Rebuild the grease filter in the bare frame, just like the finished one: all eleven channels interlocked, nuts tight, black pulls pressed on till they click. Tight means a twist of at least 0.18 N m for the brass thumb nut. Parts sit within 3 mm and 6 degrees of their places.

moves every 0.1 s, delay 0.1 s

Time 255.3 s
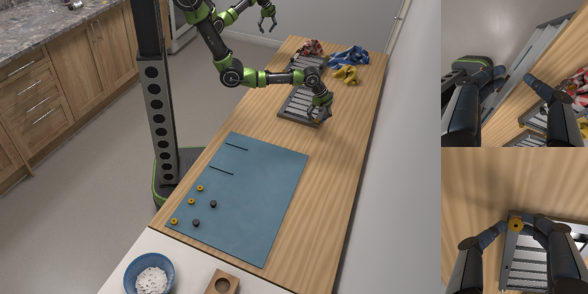C543 R610742559500600500403500523025t500478646i512520647m488521647e507683568 L567719753500600499600500503030t500524645i512477646m488477647e484687702

R499499500501501500500t500505498i500496499m500496499
R498499500500509500500t500501500i500499500m500499500
R498499500500529500500t500504499i500497499m500497499
R498500499500550500500t500508497i500494498m500494498
R498500499500566500500t500511496i500493497m500492497
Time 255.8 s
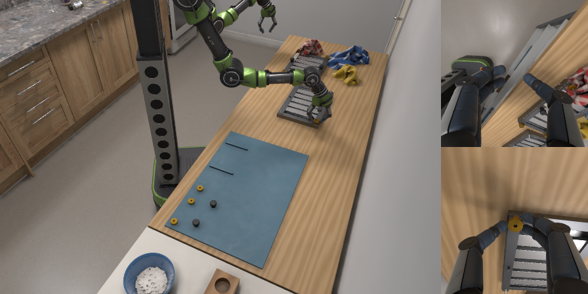C543 R610742559499600500405499531022t500480645i512518646m488519646e507683569 L567719753500600499600500503030t500524645i512477646m488477647e484687702

R499499499499574500500i500494498m500494498
R499498499499577500500i500496499m500493498
R499498499498578500500
R499498499498578500500
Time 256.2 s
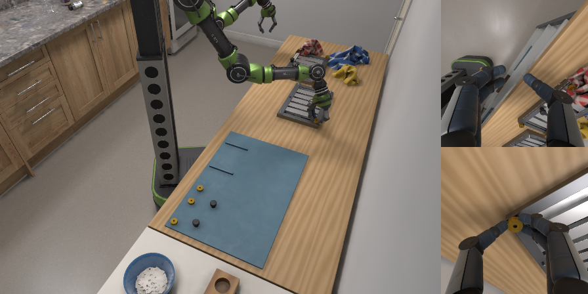C543 R610742559499600502449498586018t500482644i512515645m488517646e515679572 L568719753500600499600500503030t500524645i512477646m488477647e484687702

R498498499498578500500
R498498499498578501500
R498498499499572501500t500506498i500497499m500495498
R498498498499552502500t500501500i500499500m500499500
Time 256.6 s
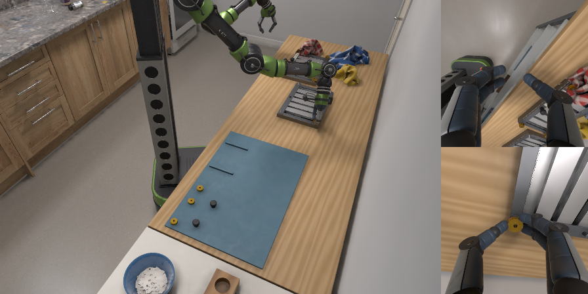C543 R610742559501600501529499596017t500482644i512516645m488517646e530668573 L567719753500600499600500503030t500524645i512477646m488477647e484687702

R498498498499523501500t500499500i500501500m500501500
R499498498500485501500t500498500i500503500m500503500
R498498499500454500500t500497500i500503500m500504500
R498498499500434500500
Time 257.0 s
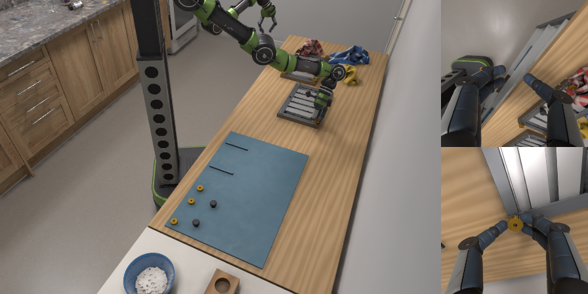C543 R610742559500600500562500578021t500480645i512518646m488518646e538659572 L568719753500600499600500504030t500524645i512477646m488477647e484687702

R497498499500425500500
R498498499499423500500t500499500i500502500
R499499499499422500500
R499499499499422499500t500499500i500503500m500501500
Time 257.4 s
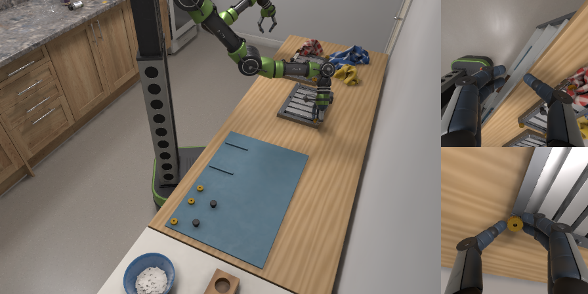C543 R610742559499600502494498600026t500478645i512520646m488522646e523673573 L567719753500600499600500503030t500524645i512477646m488477647e484687702

R500499499499422499500i500501501
R500499499500424498500t500503500i500498500m500498500
R500498499500430498500t500503501i500497501m500496501
R501498498500450497500t500503501i500496501
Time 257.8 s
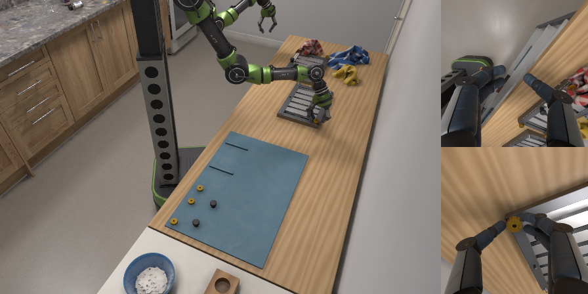C543 R610742559497600500422498562027t500478645i512521646m488522646e511681571 L567719753500600499600500503030t500524645i512477646m488477647e484687702

R501499499500475497500t500499500i500501500m500501500
R500499499500510498500t500503498i500499499m500499499
R499500500501540500500t500509497i500493498m500494498
R498500500501561500500t500512497i500491498m500491498
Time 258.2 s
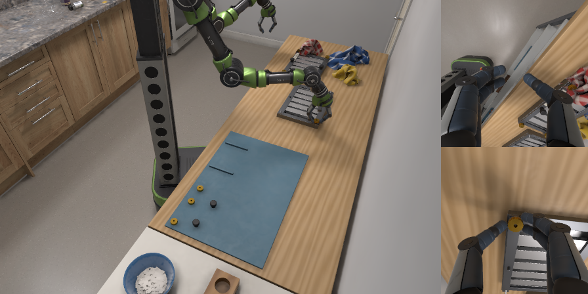C543 R610742559500600499404500529023t500479645i512519646m488520646e507683569 L567719753500600499600500503030t500524645i512477646m488477647e484687702

R499499499500572500500t500511497i500492498m500492498
R498499499499577500500
R498499498498578500500i500495498m500494498
R498499499498579500500t500509497m500495498
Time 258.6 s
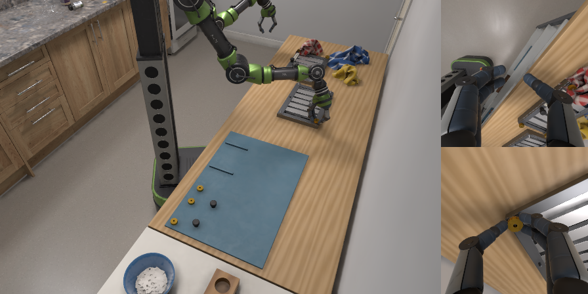C543 R610742559499600502444498583018t500481645i512516646m488517646e514679572 L568719753500600500600500503030t500524645i512477646m488477647e484687702

R498499499498579500500
R498499499498579501500i500495499
R498499499498576501500t500507498i500496499m500496499
R498498499499558502500t500503500i500499500m500498500
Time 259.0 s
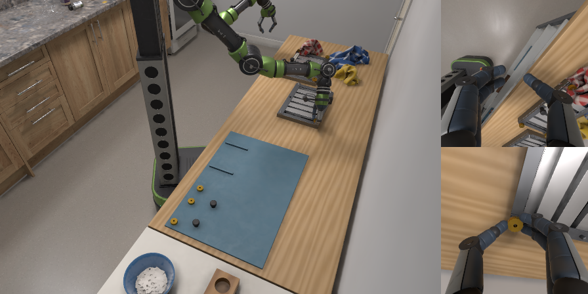C543 R610742559501600501523498597018t500481645i512516646m488517646e528669573 L567719753500600499600500503030t500524645i512477646m488477647e484687702

R498498498499533502500t500499500i500501500m500501500
R498498499500496501500t500498500i500502500m500502500
R498499499500462501500t500497500i500503500m500504500
R498498499500439500500t500497500i500503500
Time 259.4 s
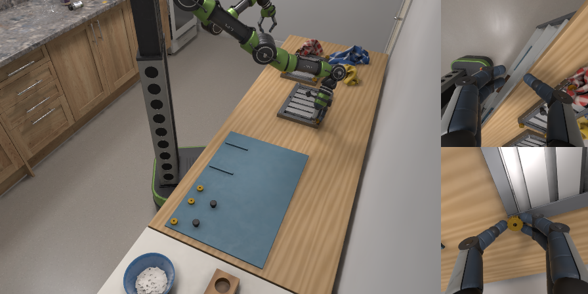C543 R610742559500600500564500577021t500480645i512518646m488518646e539657572 L568719753500600499600500504030t500524645i512477646m488477647e484687702

R497498499500427500500
R497498498499424500500i500503500m500502500
R498499499499422499500t500499500
R499499499499422499500t500499500i500502500m500502500
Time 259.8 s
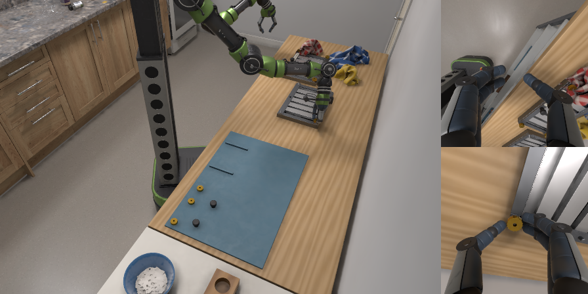C543 R610742559499600502500498600027t500477645i512521646m488521646e525672573 L567719753500600499600500504030t500524645i512477646m488477647e484687702

R499499499499422499500t500502500i500499500m500499500
R500498498500424498500t500503499i500498500
R500498499500427498500t500502500
R501498499500443497500t500504500i500496500m500496500
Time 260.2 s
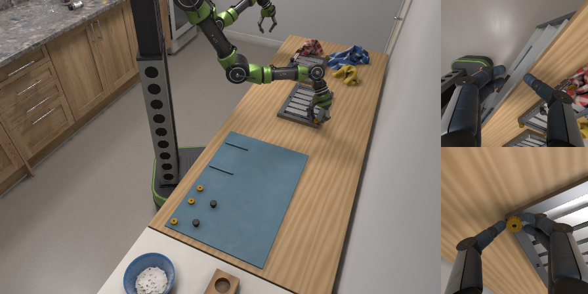C543 R610742559498600500426498567027t500478645i512521646m488522646e511681571 L567719753500600499600500503030t500524645i512477646m488477647e484687702

Rt500499501i500500501m500500501
R500499498500500498500t500502499i500499500m500499500
R499500499500532500500t500507498i500495499m500495499
R498500499500556500500t500511496i500491497m500492497
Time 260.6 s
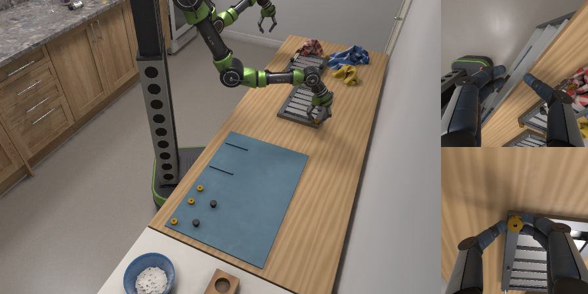C543 R610742559500600500404500527024t500479645i512520647m488520646e507683569 L567719753500600499600500503030t500524645i512477646m488477647e484687702

R499499499500569500500t500500501i500499500m500499500
R498499499499575499500t500504499i500498500m500499500
R498499499499578499500t500508497i500496498m500496499
R498499498498579500500t500510496i500494498m500495498
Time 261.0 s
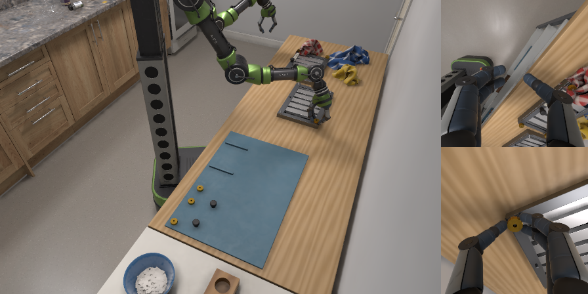C543 R610742559499600501439498579020t500480645i512517646m488518646e513680571 L568719753500600499600500503030t500524645i512477646m488477647e484687702

R499499498498579501500t500510496i500494498m500494498
R498498499498579501500t500509497
R498498499498579501500
R498498499498565501500t500504499i500497499m500498499
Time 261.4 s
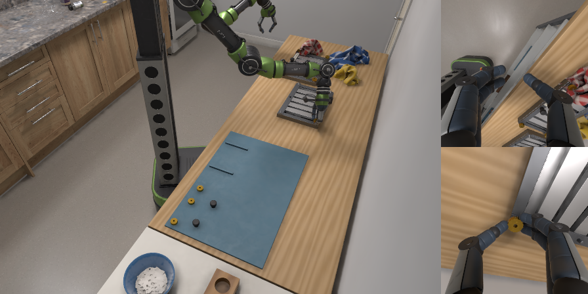C543 R610742559500600502517498599018t500482644i512517646m488517645e527670573 L567719753500600500600500503030t500524645i512477646m488477647e484687702

R498497498499542501500t500500499i500501500m500501500
R498498498499507501500t500499500i500502500m500502500
R499498498500471501500t500498500i500503500m500503500
R498498499500444501500t500498500m500503500
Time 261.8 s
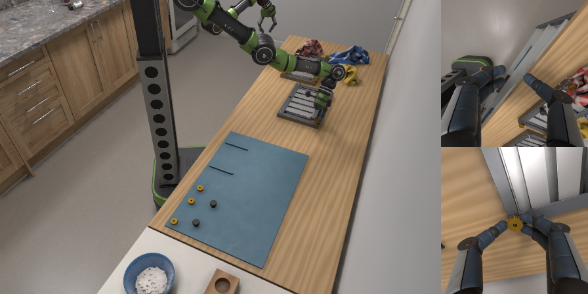C543 R610742559500600500565500576021t500480644i512518646m488517645e539658572 L568719753500600499600500504030t500524645i512477646m488477647e484687702

R497498499500430500500
R497498499500424500500
R498498498499423499500t500499501i500502501m500502501
R499499499499422499500t500498501i500503501m500503501
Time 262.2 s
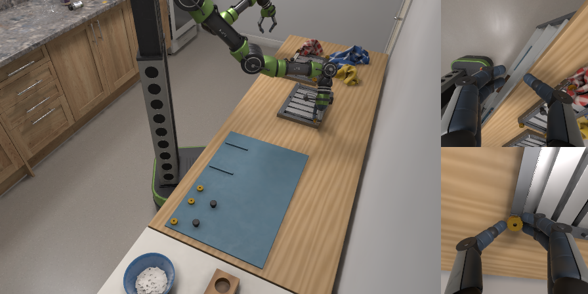C543 R610742559500600501506499600025t500478644i512520646m488520645e526671573 L567719753500600499600500503030t500524645i512477646m488477647e484687702

R499499499499422499500i500501501m500501501
R500499499499423499500t500501500i500499500
R500498499500425498500t500505499i500495499m500496499
R501498499500437497500t500502500i500498500m500499500
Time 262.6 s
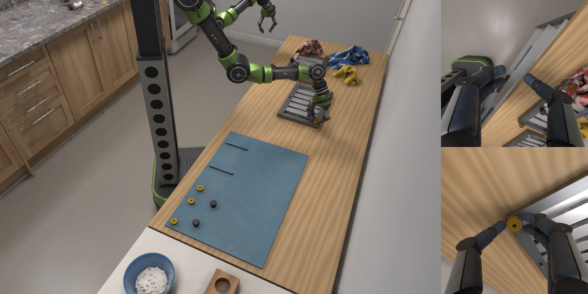C543 R610742559498600501430498572028t500477645i512521647m488522646e512680571 L567719753500600499600500503030t500524645i512477646m488477647e484687702

R501498498500458497500t500505499i500496499m500496499
Rt500499501i500502501m500501501
hold
hold
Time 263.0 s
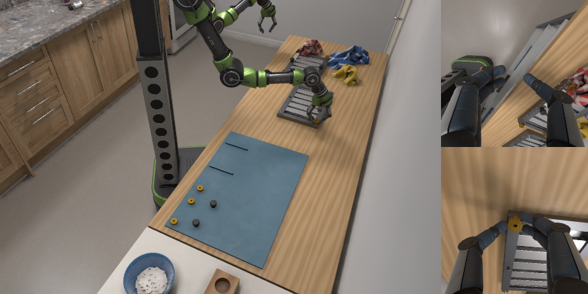C543 R610742559500600499403500525022t500480645i512518646m488520646e507683569 L567719753500600499600500503030t500524645i512477646m488477647e484687702

Ri500501500
hold
Rt500502499i500498499m500498499
Rt500506498i500495498m500495498
R498500500501511500500t500502499i500498499m500498499
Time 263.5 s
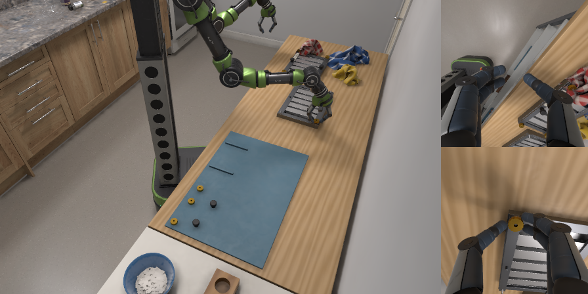C543 R610742559500600500403500523022t500480645i512519646m488520646e506683568 L567719753500600499600500503030t500524645i512477646m488477647e484687702

R498500500501532501500t500504499i500497499m500496499
R498500500500552501500t500506498i500496499m500495498
R499499499500567500500m500495499
R499499498499574500500t500507498m500496499
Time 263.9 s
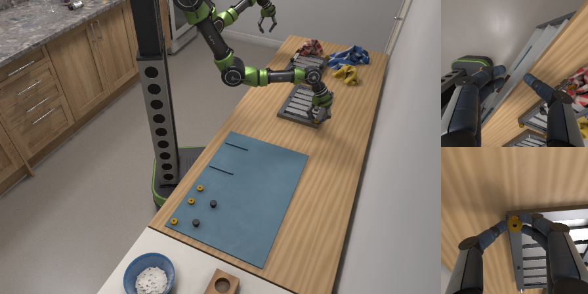C543 R610742559499600501415498553018t500481645i512516645m488517645e508683570 L567719753500600500600500504030t500524645i512477646m488477647e484687702

R498499498498577500500t500508497i500496499m500496499
R498499498498578500500t500509497i500495499m500495499
R498499499498578500500
R498499499498578500500
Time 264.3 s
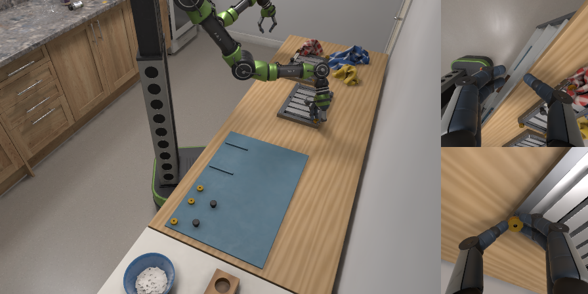C543 R610742559500600502480498598017t500482644i512516645m488517646e519676572 L567719753500600499600500503030t500524645i512477646m488477647e484687702

R498499499498578501500m500494498
R498498499498570501500t500505499i500497499m500497499
R498498499499549501500t500501500i500499500m500499500
R498498499499518501500t500499500i500501500m500502500
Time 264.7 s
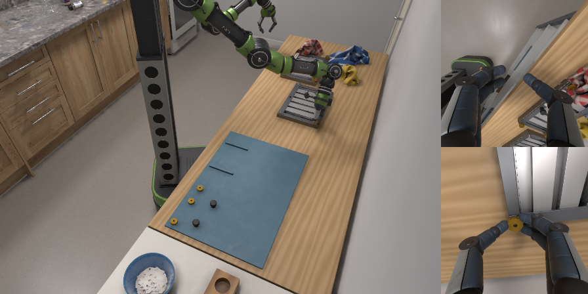C543 R610742559501600500556499583017t500482644i512516646m488516646e535663572 L567719753500600499600500503030t500524645i512477646m488477647e484687702

R499499498500481501500t500498500i500503500m500503500
R499499498501451500500t500497500i500503500m500504500
R499499499501433500500m500503500
R498498499500425500500i500502500
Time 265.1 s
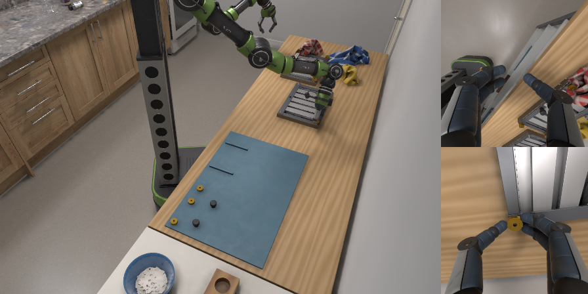C543 R610742559500600501532499595024t500479645i512519646m488520646e531666573 L568719753500600499600500503030t500524645i512477646m488477647e484687702

R498498499499422499500i500501500
R499498499499422499500t500499500i500502500m500501500
R499499499499422499500t500498501i500503501m500502501
R500498499500423499500t500499501i500501501m500501501
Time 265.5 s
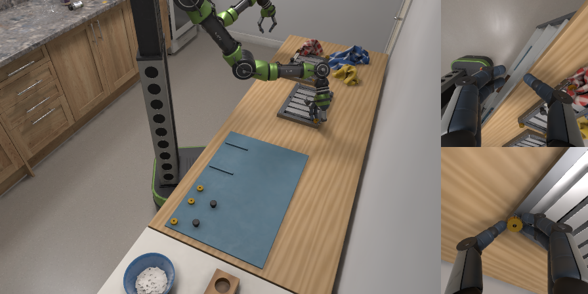C543 R610742559498600501461498592026t500478645i512521646m488521646e519676573 L567719753500600499600500503030t500524645i512477646m488477647e484687702

R500499499500424498500t500504500i500497500m500498500
R501498499500431497500t500507498i500494499m500495499
R501498498500452497500t500503500i500496500m500496500
R501498499500479497500t500502500i500499500m500499500
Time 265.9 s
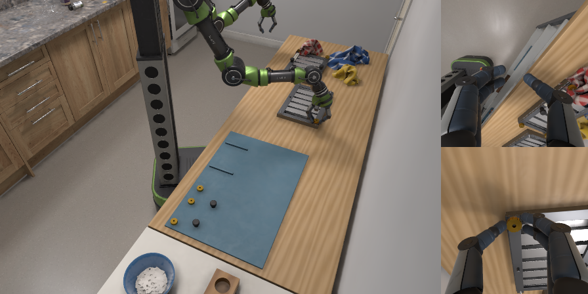C543 R610742559498600500407498538022t500480645i512518646m488519646e509682570 L567719753500600499600500503030t500524645i512477646m488477647e484687702

R500499500501514499500t500505498i500498499m500498499
R499500500501542499500t500504498i500499499
R499500500500562500500t500502499m500499499
R499499499499572500500t500505499i500498500m500497500
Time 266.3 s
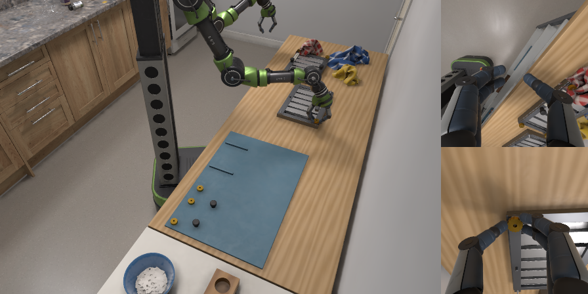C543 R610742559499600501413499549019t500481644i512517645m488518646e508683569 L567719753500600499600500504030t500524645i512477646m488477647e484687702

R499499499499576500500t500506499i500497500m500496500
R498498498498578499500t500507498i500496499m500496499
R498498499498579500500t500508498i500495499m500496499
R498498499498579500500t500508497i500495498m500495498
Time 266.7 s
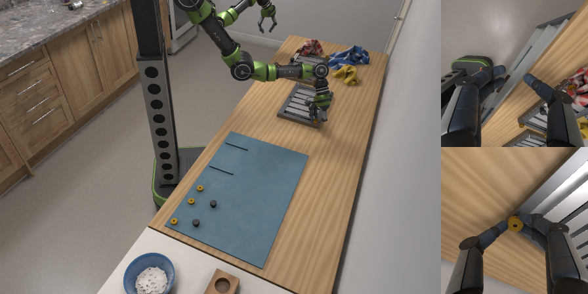C543 R610742559500600502474498597018t500482645i512516646m488517646e517677572 L568719753500600500600500503030t500524645i512477646m488477647e484687702

R498498499498578501500t500509497i500494498
R498498499499574501500t500506498i500495499m500496499
R497498499499556501500t500502500i500499500m500499500
R497497498499530501500t500499500i500501500m500501500
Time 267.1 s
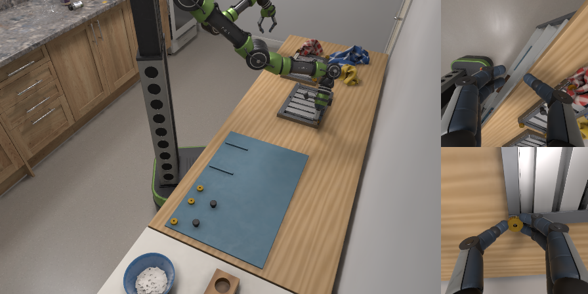C543 R610742559501600501552499585017t500482645i512516646m488516645e533664572 L567719753500600499600500503030t500524645i512477646m488477647e484687702

R498498499500493501500t500498500i500502500m500503500
R499498499501461501500t500497500i500503500m500504500
R499499499501439501500t500497500i500503500m500504500
R498499499500428500500t500497500i500503500
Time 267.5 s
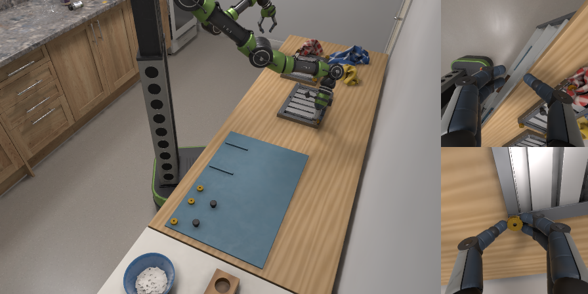C543 R610742559500600501547499588023t500479645i512519646m488519646e536661572 L568719753500600499600500503030t500524645i512477646m488477647e484687702

R498499498499424500500
R498498499499422499500i500502500
R499498499499422499500t500499500i500502500m500501500
R499499499499422499500t500501501i500499501m500499501
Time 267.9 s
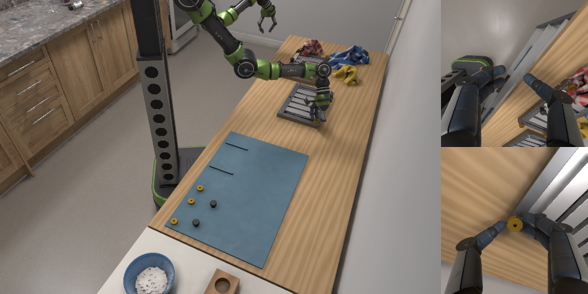C543 R610742559499600501469498595028t500477645i512521646m488522646e521675573 L567719753500600499600500504030t500524645i512477646m488477647e484687702

R500499499500424498500t500502500i500498500
R500499499500427498500t500501500i500499500
R501498499500443497500t500502500i500499500m500499500
Rt500505499i500496499m500497499
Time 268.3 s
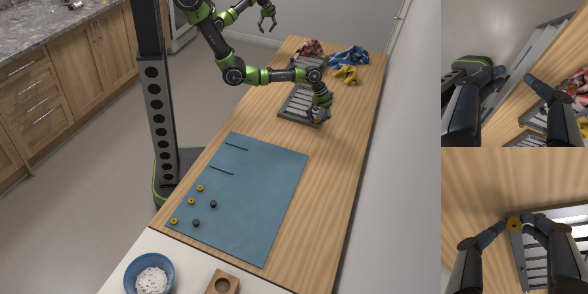C543 R610742559498600500410498544026t500478645i512521646m488521647e509682570 L567719753500600499600500503030t500524645i512477646m488477647e484687702

R500499499500500498500t500509497i500493498m500494498
R499499499501532499500t500510497i500492498m500493498
R498500499501556500500t500508497m500494498
R498499499500569500500t500509497m500493498
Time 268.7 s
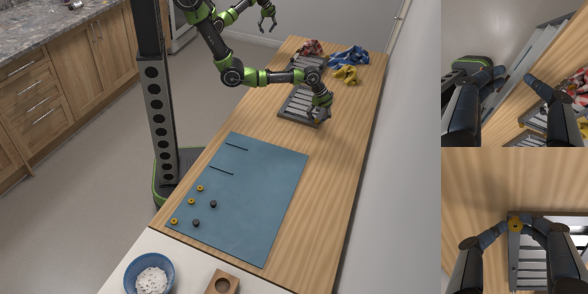C543 R610742559499600500410499543018t500481644i512516645m488518646e507683569 L568719753500600500600500503030t500524645i512477646m488477647e484687702

R499499499499576500500
R499499499498578500500
R499499499498579500500
R499499499498579500500i500496499
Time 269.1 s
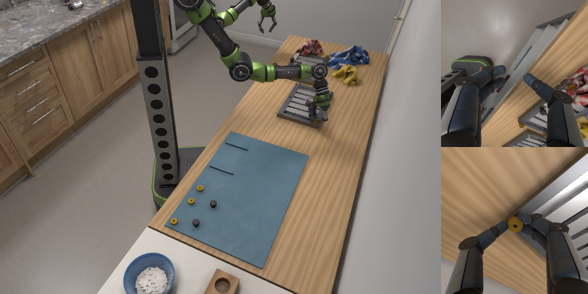C543 R610742559499600502466498594018t500482644i512515645m488518646e516678572 L567719753500600499600500503030t500524645i512477646m488477647e484687702

R499499499498579500500
R499498499498579501500
R498498499498565501500t500504499i500498499m500497499
R498498498499543502500t500499500i500501500m500501500
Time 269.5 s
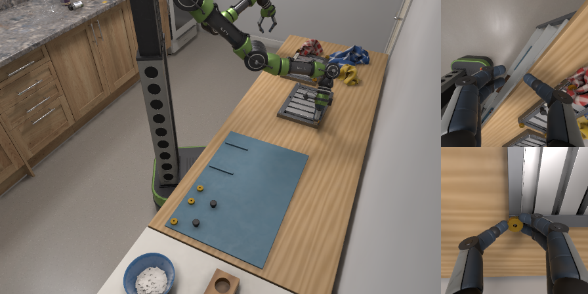C543 R610742559501600501546499589017t500482644i512515645m488517646e532666573 L567719753500600499600500503030t500524645i512477646m488477647e484687702

R498498498499508501500t500498500i500502500m500502500
R498498499500473501500t500497500i500503500m500503500
R498498499500446500500m500503500
R497498499500431500500
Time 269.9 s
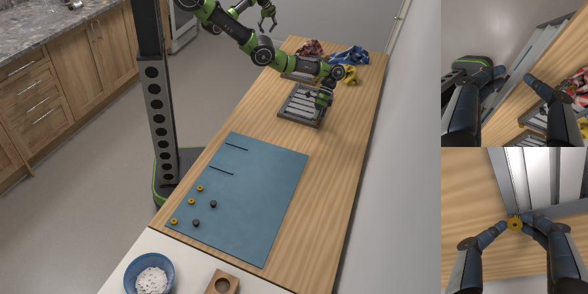C543 R610742559500600501553500585023t500479644i512518645m488519646e538659572 L568719753500600499600500504030t500524645i512477646m488477647e484687702

R497498499500425500500
R498498498499423500500t500499500i500503500m500501500
R499499498499422499500i500503501m500501501
R499499498499422499500t500498501i500503501m500502501
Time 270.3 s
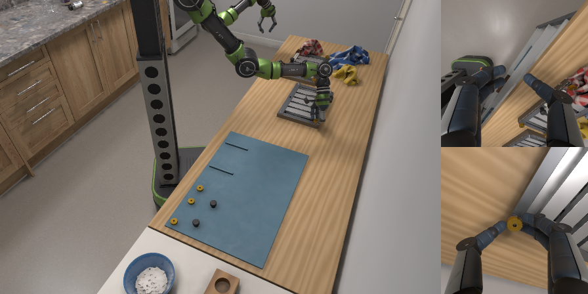C543 R610742559499600501477498597026t500478644i512520645m488521646e522674573 L567719753500600499600500504030t500524645i512477646m488477647e484687702

R499499499500423498500t500499501i500501501m500501501
R500498499500425498500t500503499i500497499m500497499
R501498499500435497500t500501500i500499500m500499500
R501498499500456497500t500504499i500496499m500496499
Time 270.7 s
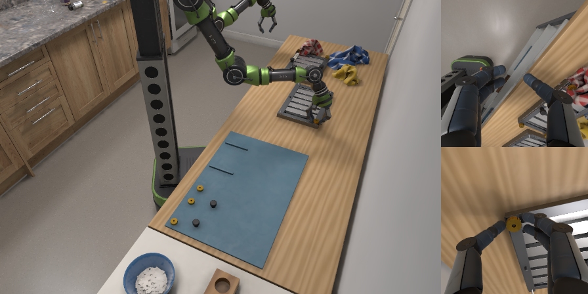C543 R610742559498600500413498550026t500478645i512521646m488521646e510682570 L567719753500600499600500503030t500524645i512477646m488477647e484687702

R501499499t500508498i500494499m500494499
Rt500510497i500493498m500492498
Rt500498501i500502501m500502501
Rt500496502i500504501
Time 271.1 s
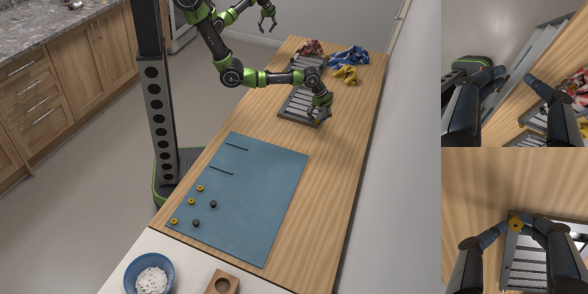C543 R610742559500600500403500523018t500482644i512517645m488518646e507683568 L568719753500600499600500503030t500524645i512477646m488477647e484687702

Rt500495502m500504501
Rt500501500i500499500m500499500
Rt500507498i500495499m500494499
R498500499500509500500t500502500i500499500m500498500
